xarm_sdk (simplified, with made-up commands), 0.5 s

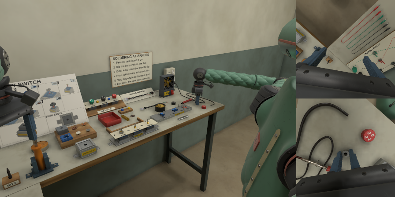R 388 -724 13, 0 0 -100, -17 98 0, 22. L 754 311 262, 0 0 -100, 0 100 0, 110. Base. Camera 324 563 535, 30 -88 -37, -95 -31 -1
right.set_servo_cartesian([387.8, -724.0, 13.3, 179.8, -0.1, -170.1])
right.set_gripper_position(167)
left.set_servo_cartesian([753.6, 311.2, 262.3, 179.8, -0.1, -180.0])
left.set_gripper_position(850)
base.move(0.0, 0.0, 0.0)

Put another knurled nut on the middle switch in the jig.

right.set_servo_cartesian([390.8, -718.2, 75.4, 179.7, -0.1, -154.6])
right.set_gripper_position(0)
left.set_servo_cartesian([753.6, 311.2, 262.3, 179.9, -0.1, -180.0])
